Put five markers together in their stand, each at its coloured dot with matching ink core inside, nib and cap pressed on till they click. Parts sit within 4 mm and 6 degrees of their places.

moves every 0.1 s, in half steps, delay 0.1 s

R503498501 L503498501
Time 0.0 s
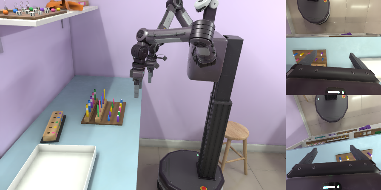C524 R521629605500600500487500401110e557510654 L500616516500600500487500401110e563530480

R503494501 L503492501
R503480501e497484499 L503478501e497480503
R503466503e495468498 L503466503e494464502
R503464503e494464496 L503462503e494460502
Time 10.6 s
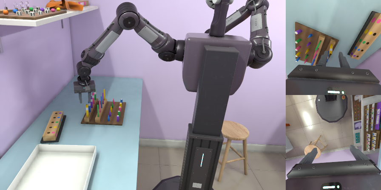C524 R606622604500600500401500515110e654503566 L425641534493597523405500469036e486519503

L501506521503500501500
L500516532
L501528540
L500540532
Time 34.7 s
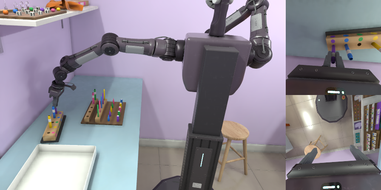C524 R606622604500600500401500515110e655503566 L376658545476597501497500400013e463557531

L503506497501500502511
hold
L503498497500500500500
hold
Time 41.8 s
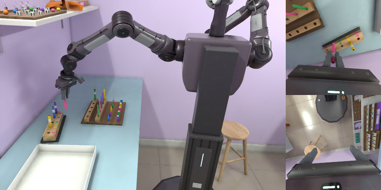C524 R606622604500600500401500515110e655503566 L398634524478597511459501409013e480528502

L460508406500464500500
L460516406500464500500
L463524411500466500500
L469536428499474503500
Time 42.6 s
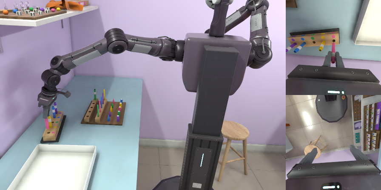C524 R606622604500600500401500515110e655503566 L384645494476597501497501400013e474546501

hold
L501500497
L501500497
hold
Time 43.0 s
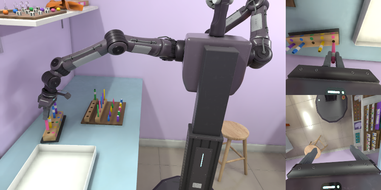C524 R606622604500600500401500515110e655503566 L384646494475597501497500400013e473548502

hold
hold
L504506499
L506514500
L504516501
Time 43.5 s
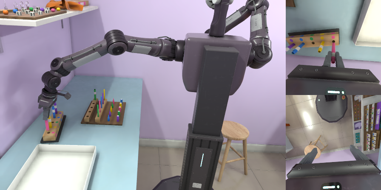C524 R606622604500600500401500515110e655503566 L384647494476597501497500400013e473548501

L504516499
L501518497
L502518499
L504510499
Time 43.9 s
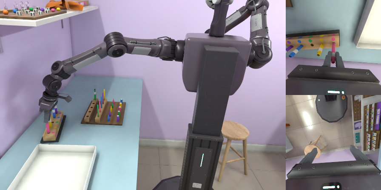C524 R606622604500600500401500515110e655503566 L385651494476597501497500400013e473551502

hold
hold
L501498497
hold
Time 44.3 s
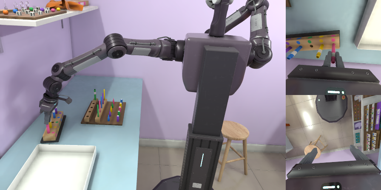C524 R606622604500600500401500515110e655503566 L385653494475597501497500400013e472552501

hold
L504510499
L504520499
L502524499
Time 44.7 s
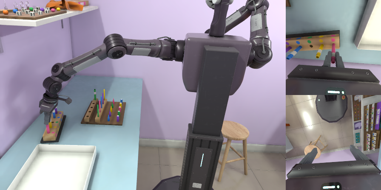C524 R606622604500600500401500515110e655503566 L385654494476597501497500400013e472553502

L502522499500500500510
L501514497500500500505
L503506497500500500511
hold
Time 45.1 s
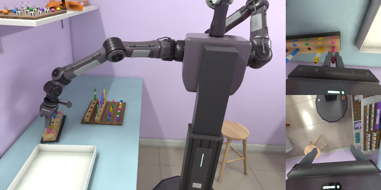C524 R606622604500600500401500515110e655503566 L385659494476597501497500400013e471557502

L503496497500500500513
L502486499
L502474499
L503458497
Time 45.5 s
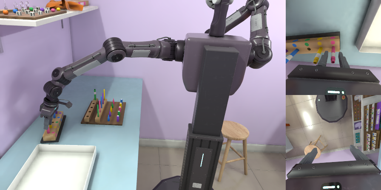C524 R606622604500600500401500515110e655503566 L385658494476597501497500400036e471556502

L504444501e506458500
L509438514501504502500e508450499
L515436533501512502500e514444497
L526446559502520499500
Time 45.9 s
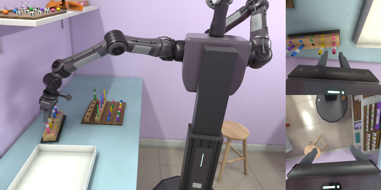C524 R606622604500600500401500515110e655503566 L385647495475597501496500400036e474547501

L533458579502526499500
L537470591500530500500
L540476594500532500500
L540482594500532500500
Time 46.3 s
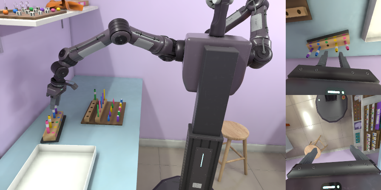C524 R606622604500600500401500515110e654503566 L392637512476597506477500403036e478535501

L538486593500532500500
L539490595502532499500
L541492596502532499500e496482525
L541494596500532500500
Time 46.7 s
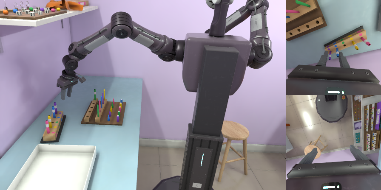C524 R606622604500600500401500515110e654503566 L400634534478597511454500411036e479529504

L539496597500532500500
L539496595502532499500
L540498594502532499500
L540500594500532500500
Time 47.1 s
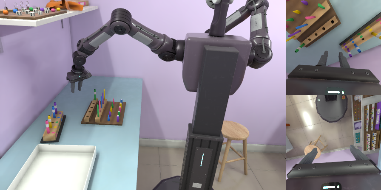C524 R606622604500600500401500515110e654503566 L408634556481597517433500425036e478526510

L539502595500532500500
L539504595500532500500
L538508593500532500500
L540516592500532500500
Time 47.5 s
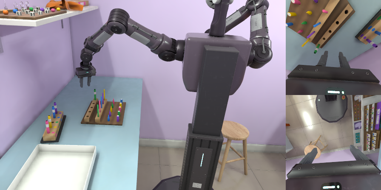C524 R606622604500600500401500515110e654503566 L417634578486597520417500444036e474527518

L538524588502530499500
L531534572502524499500
L522540552501518502500
L512534528
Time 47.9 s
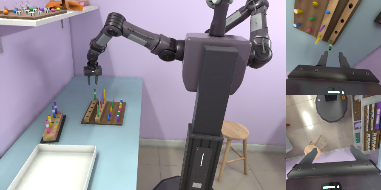C524 R606622604500600500401500515110e654502566 L424640597492597523407500464036e469533528

L506522506502502499500
L501510497
L501504497
hold
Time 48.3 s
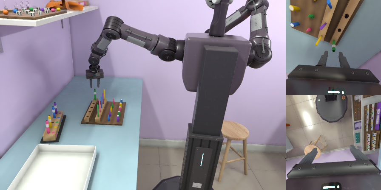C524 R606622604500600500401500515110e655502566 L426646601492597524405500468036e467537532

hold
hold
hold
hold
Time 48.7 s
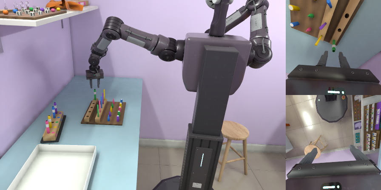C524 R606622604500600500401500515110e655502566 L426647602492597524405500468036e467537532

L501510497
L501526497500500500488
L501542497
L501550497
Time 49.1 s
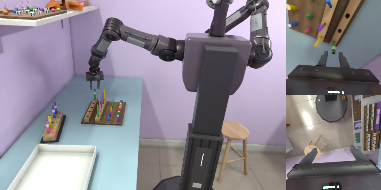C524 R606622604500600500401500515110e655502566 L426651602492597524405500468036e467538533

L501540497
L503524497
L502510495
hold
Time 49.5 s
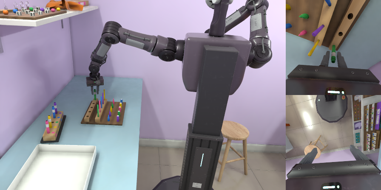C524 R606622604500600500401500515110e655502566 L426659601493597523405501468024e465543536

hold
L502498499501500502485
hold
hold
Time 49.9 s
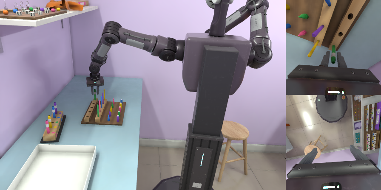C524 R606622604500600500401500515110e655502566 L426659601492597524405500468024e465543536

hold
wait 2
L501496497500500500496
L501486497500498500504
L501474497
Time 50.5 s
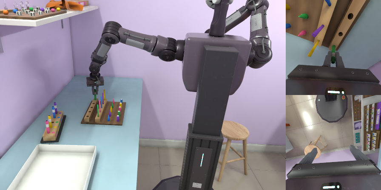C524 R606622604500600500401500515110e655502566 L426659601492597524405500468013e465543536

L501458497500496500500
L502444495499494498500
L494434483500490500500
L484432465500484500500
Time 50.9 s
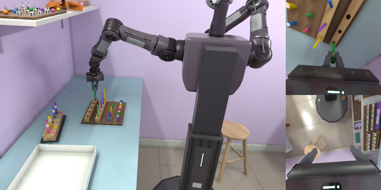C524 R606622604500600500401500515110e655502566 L425649601491597523407500464013e466539533

L470440443500476500500
L458452421500468500500
L453466410500464500500
L449476405500464500500
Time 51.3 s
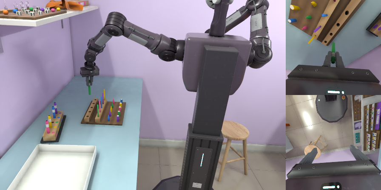C524 R606622604500600500401500515110e655502566 L418637587486597521416500446013e471531524

L449482405500464500500
L449486405500464500500
L449490405500464500500e507498483
L450492403500464500500
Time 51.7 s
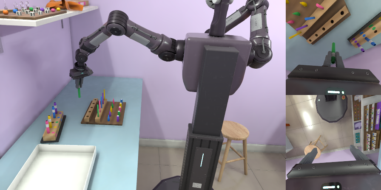C524 R606622604500600500401500515110e654503566 L406634566481597516435500424013e474529516

L450494403500464500500
L449498405500464500500
L448502404500464500500
L449506405498464501500
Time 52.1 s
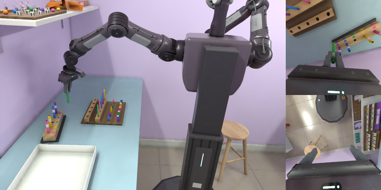C524 R606622604500600500401500515110e655503566 L394633545478597511458501409013e474530512

L451514407498464501500
L453524412501466502500
L461536429501472502500
L473544446500478500500
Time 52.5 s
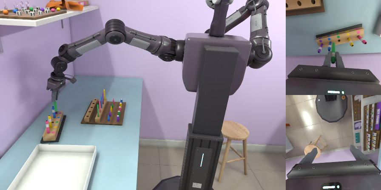C524 R606622604500600500401500515110e655503566 L383638525476597504484501401013e472538511

L486538471500484500500
L497524491499492503500
L503510497498496501500
L505502496500496500500
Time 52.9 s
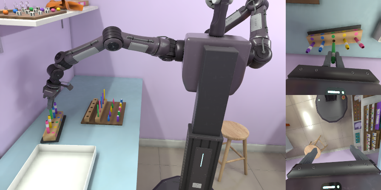C524 R606622604500600500401500515110e655503566 L380646520475597502494500400013e469546512

L504500499500494500500
hold
L501500497500498500500
L501498497
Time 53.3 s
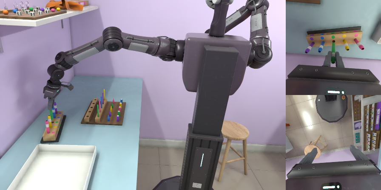C524 R606622604500600500401500515110e655503566 L380646520476597500497500400013e468546513

hold
hold
L504508499
L504518499
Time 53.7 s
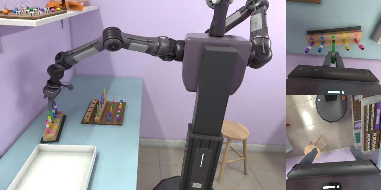C524 R606622604500600500401500515110e655503566 L380646520476597500497500400013e468547513

L502518499
L501516497
L503518497
L503518497
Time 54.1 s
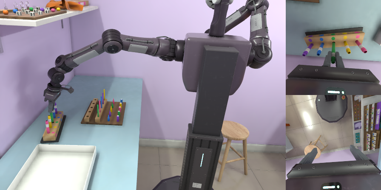C524 R606622604500600500401500515110e655503566 L380651520476597500497500400013e468549513

L502510499
hold
hold
L503510497
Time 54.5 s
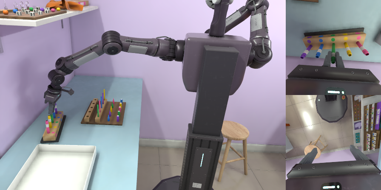C524 R606622604500600500401500515110e655503566 L380653520476597500497500400013e467551514

L503520497
L501524497
L502522499500500500510
L502512499500500500505
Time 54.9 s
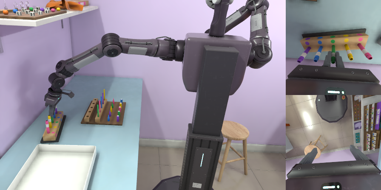C524 R606622604500600500401500515110e655503566 L380658520476597501497500400013e467554514

L503504497501500502511
hold
hold
hold
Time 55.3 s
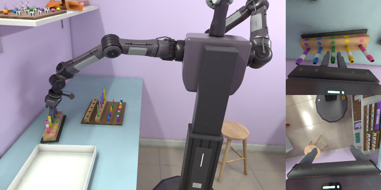C524 R606622604500600500401500515110e655503566 L381659520475597501497500400021e467555514

hold
L502498499
L502496499500502500512
L503486497502510499500
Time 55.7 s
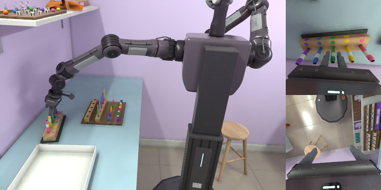C524 R606622604500600500401500515110e655503566 L380659520475597501497500400031e467555514

L503474497503518501500
L503456497503522501500
L505442496503524501500e510456492
L519436494501526504500
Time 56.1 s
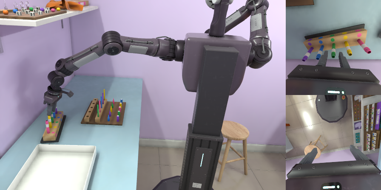C524 R606622604500600500401500515110e655503566 L380652520475597506483501401036e468551512

L539434497503530503500
L567442498503534503500
L589454501503536503500
L601468510503536503500
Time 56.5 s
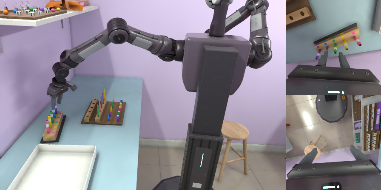C524 R606622604500600500401500515110e655503566 L391639519475596513460502408036e475536504

L603478516503536503500e552438478
L599484525503536503500e536420532
L598490534504536501500e522414577
L598496541504534501500e512432585
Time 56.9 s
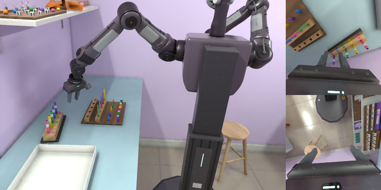C524 R606622603500600500401500515110e654503566 L414635525476595522436502423036e487519501

L596500547503534501500e509452577
L589510552503536503500e499472578
L579522553505536502500e485492581
L560538545504534501500e468514572
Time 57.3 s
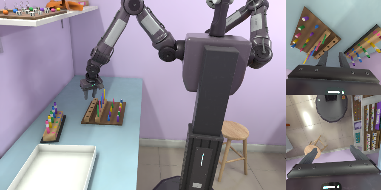C524 R606622604500600500401500515110e654503566 L434636536482594529418501443036e489507520

L539548533503532501500e456532557
L518540517503528503500e462534532
L506524504503526503500
L504512499503524501500
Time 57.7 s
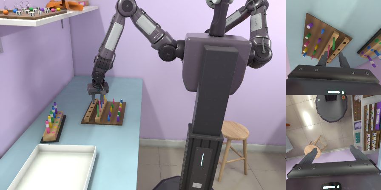C524 R606622604500600500401500515110e654503566 L441645543488593535407501464036e482512532

L503504497503522501500
L501500497503522501500
L501498497501522502500
L501500497501514502500
